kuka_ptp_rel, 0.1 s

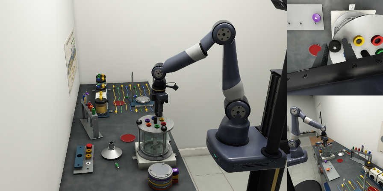R joints 19 21 99 0 59 -35, 417 -123 1068, 0 0 -100, -27 96 0, 35. Torso joints 582. Base. Camera 674 1135 1713, -13 -91 -39, -99 14 0

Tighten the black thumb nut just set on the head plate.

PTP_REL {A1 -0.06, A2 -0.02, A3 -0.07, A4 0.00, A5 0.15, A6 -12.40}
